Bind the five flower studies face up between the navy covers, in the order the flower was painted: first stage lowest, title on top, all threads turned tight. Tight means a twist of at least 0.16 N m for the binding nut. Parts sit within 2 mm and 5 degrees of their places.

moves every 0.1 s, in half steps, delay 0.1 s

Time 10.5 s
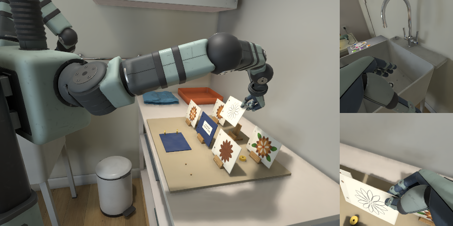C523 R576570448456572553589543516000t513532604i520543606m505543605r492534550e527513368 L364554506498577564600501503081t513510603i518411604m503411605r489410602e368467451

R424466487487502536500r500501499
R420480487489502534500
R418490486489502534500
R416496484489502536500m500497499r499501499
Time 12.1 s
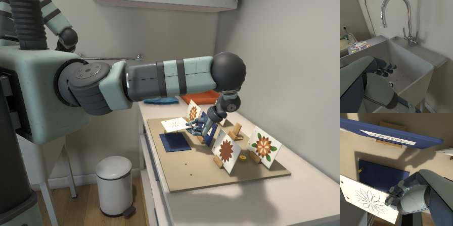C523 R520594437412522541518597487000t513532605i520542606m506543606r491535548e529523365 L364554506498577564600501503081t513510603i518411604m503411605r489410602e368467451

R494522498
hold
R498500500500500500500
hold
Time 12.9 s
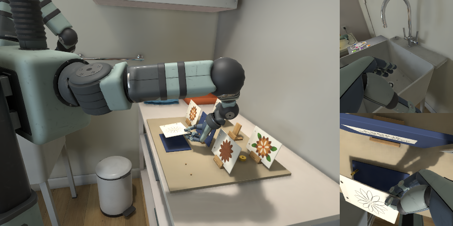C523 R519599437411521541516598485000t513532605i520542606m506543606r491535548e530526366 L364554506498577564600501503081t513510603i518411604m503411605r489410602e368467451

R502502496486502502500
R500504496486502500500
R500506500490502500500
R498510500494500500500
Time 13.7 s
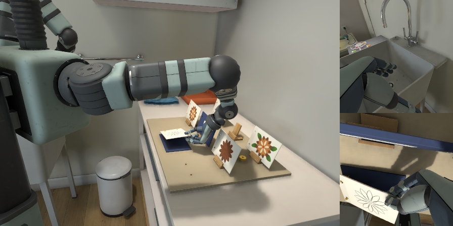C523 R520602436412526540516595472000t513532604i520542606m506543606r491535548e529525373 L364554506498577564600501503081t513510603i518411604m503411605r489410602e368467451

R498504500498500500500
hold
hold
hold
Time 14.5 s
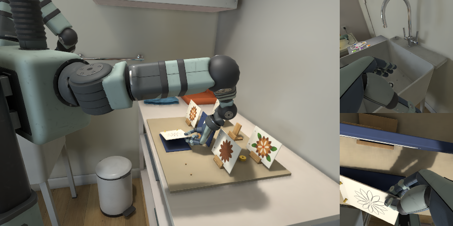C523 R520603436412528539517594471000t513530605i520543606m505543605r491535548e529526374 L364554506498577564600501503081t513510603i518411604m503411605r489410602e368467451

R498500500498496490500t500499499i500501500m500501499
R496504500496496484500m500502500
R494508500494494476500t500495500i499505500m500505500
R494514500491492468500t500494500i499508500m500507500r500499504
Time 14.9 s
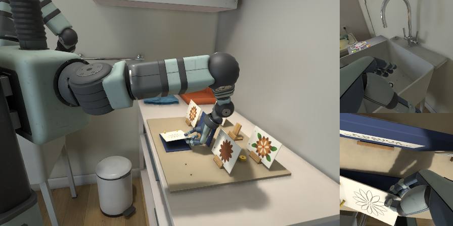C523 R520605437414537536526591469003t513529604i520545606m505545605r491535548e529524374 L364554506498577564600501503081t513510603i518411604m503411605r489410602e368467451

R494514502491490464500t500496500i500508500m500506500
R494514500493490466500t500499500i500505500r500499505
R498510492496494474500t500502500r501499504e498496504
R502506480496496484500r501499503
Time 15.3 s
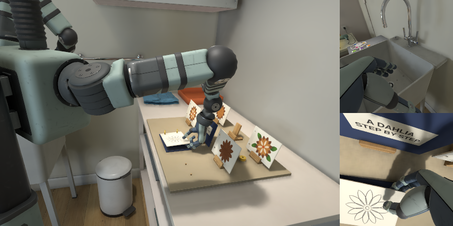C523 R519609436424559528550580467015t513525604i520552606m505552605r491534552e528520377 L364554506498577564600501503081t513510603i518411604m503411605r489410602e368467451

R507502470498498492500r500500502
R509498464
R509494466r500500501
R507490472
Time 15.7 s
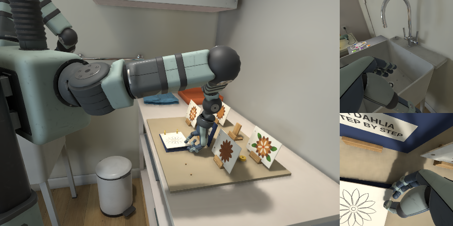C523 R521609430427563527554577467013t513527604i519553606m505552605r491534555e528520372 L364554506498577564600501503081t513510603i518411604m503411605r489410602e368467451

R504486482
R500488490
R498492496
hold
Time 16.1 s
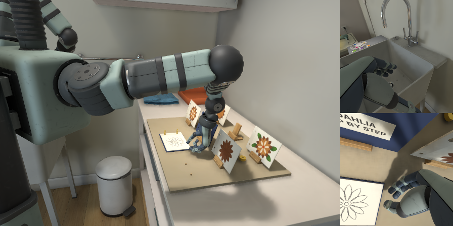C523 R523607427427563527554577467013t513527604i519553606m505552605r492534555e529519368 L364554506498577564600501503081t513510603i518411604m503411605r489410602e368467451

R498498500
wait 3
R500488496
R504476492502500496500t500498500i500501499m500502500
R510458486508498492500t500496500i500503499m500504500
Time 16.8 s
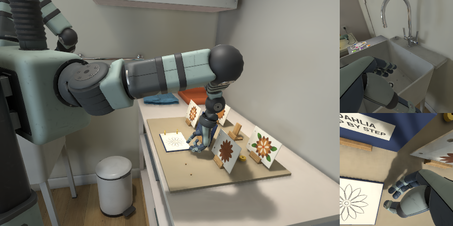C523 R523606427427563527554577467013t513527604i519553606m505552605r492534555e528519368 L364554506498577564600501503081t513510603i518411604m503411605r489410602e368467451

R520446478514496488500
R529440467520496482500
R537440461524496478500
R539442459526496476500
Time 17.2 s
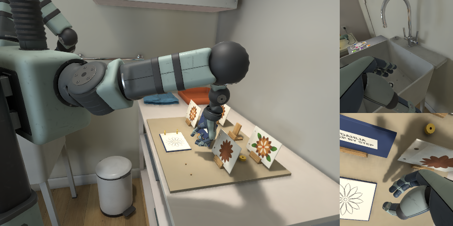C523 R528596422433567532562574476020t512523604i519555605m505556605r492534555e527517355 L364554506498577564600501503081t513510603i518411604m503411605r489410602e368467451

R539444461526496474500
R539452461526494474500
R539460465526494476500
R528474473520496482500e481560458 Le502500502
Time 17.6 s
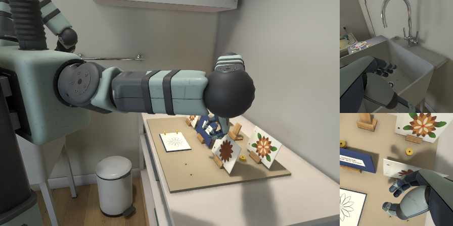C523 R538584414445571543576564492020t512523604i519556605m505556605r492534555e523529335 L364554506498577564600501503081t513510603i518411604m503411605r489410602e368467451

R520486480512498486500e485530472
R516492480508500488500e486520474
R516488484510500490500e486520478
R514490484510498490500e488516480
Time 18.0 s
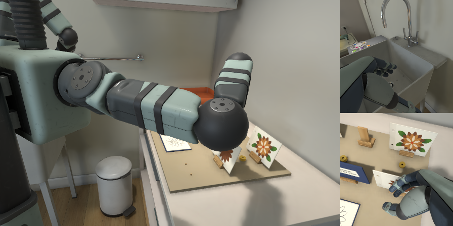C523 R543581410452572550583556500020t513523604i519556605m505556605r492534555e520539328 L364554506498577564600501503081t513510603i518411604m503411605r489410602e368467451

R520492480514498486500e477524470
R531496469520496480500e463536457
R539498461526496476500e453544451
R541502457526496474500e449546453
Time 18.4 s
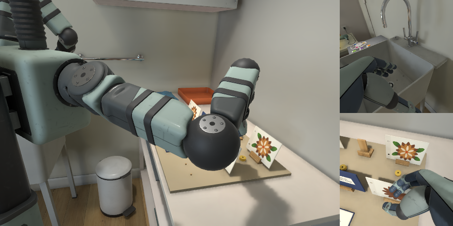C523 R549579405458570557589546508020t513523604i519556605m505556605r492534555e514544321 L364554506498577564600501503081t513510603i518411604m503411605r489410602e368467451

R539504461524496476500
R531508467522496480500
R520512478516498484500
R510512486510498490500
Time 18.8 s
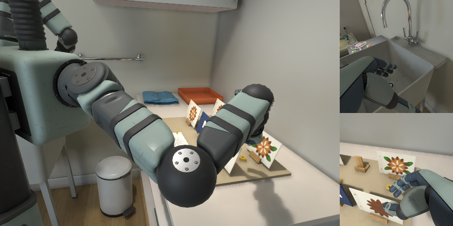C523 R558580397468565569594528518020t513523604i519556605m505556605r492534555e504554313 L364553506498577564600501503081t513510603i518411604m503411605r489410602e368467451

R502506494
R498500498
hold
hold
R496504500
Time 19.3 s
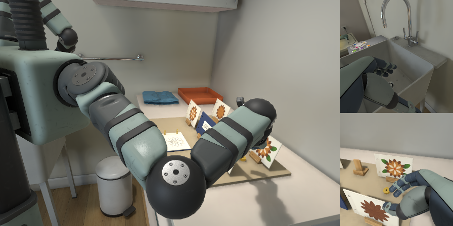C523 R560582396470564571595523520020t513523604i519556605m505556605r492534555e502556311 L364554506498577564600501503081t513510603i518411604m503411605r489410602e368467451

R496512500502502498500
R494522500
R490530500t500502500m500499500
R488532500t500505500i500497500m500496500
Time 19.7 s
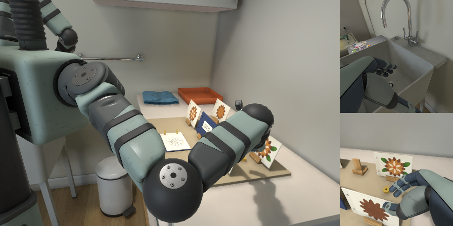C523 R560585396471563572596522519020t513523604i519556605m505556605r492534555e500558311 L364554506498577564600501503081t513510603i518411604m503411605r489410602e368467451

R490530498
R492522498t500504500m500495500
R494512498t500504500i500497500m500495500
R496504500m500495500
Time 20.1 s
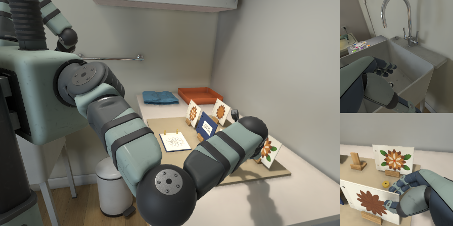C523 R558592396471563572596522519012t513527604i519553605m505552605r492534555e498560310 L364554506498577564600501503081t513510603i518411604m503411605r489410602e368467451

Rt500504500i500497500m500495500
Rt500504500i500497500m500495500
Rt500504500i500497500m500495500
Rt500504500i500497500
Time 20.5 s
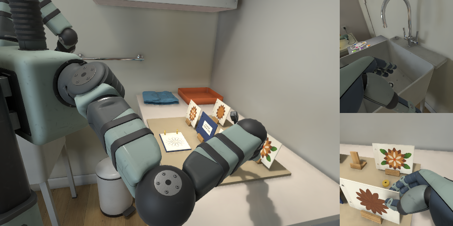C523 R558593396471563572596522519004t513532604i519550605m505546605r492534555e498560310 L364554506498577564600501503081t513510603i518411604m503411605r489410602e368467451

Rt500499500i500497501m501500500
Ri500496501
Ri500495500
Rt500504499i500499499m500497499
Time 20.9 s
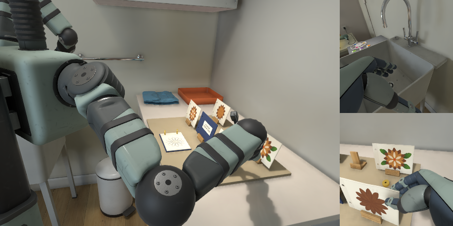C523 R558593396471563572596522519002t513532605i520547606m506545606r492534555e498560310 L364554506498577564600501503081t513510603i518411604m503411605r489410602e368467451

R498490500t500509498i500498498m499495498r500500499
R500480500t501512496i499498498m499494497r500500497
R504466502498500504500t501509497m499496498
R502456506498500508500i499496499
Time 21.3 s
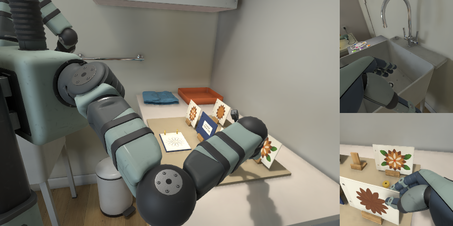C523 R558591396471563572596522519000t513533604i520545605m505544605r492534554e498560310 L364554506498577564600501503081t513510603i518411604m503411605r489410602e368467451

R496454510496500516500t500507498r500500498
R488456514492502526500r500500498
R482462518491502532500r500500498
R478468522491500534500i499497499r500500498
